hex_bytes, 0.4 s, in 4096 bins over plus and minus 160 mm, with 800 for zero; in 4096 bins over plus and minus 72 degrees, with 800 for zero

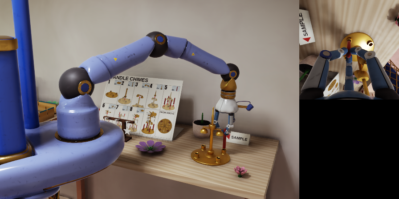R 321 488 1272, 0 100 1, -74 1 -68, 7, tips 0 -13 146, 9 5 146, -11 6 146. Base. Camera 598, 0 27 96, 100 -1 0

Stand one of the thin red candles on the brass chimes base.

80580085D8047EC800FFF800800800800800800800800800800800800
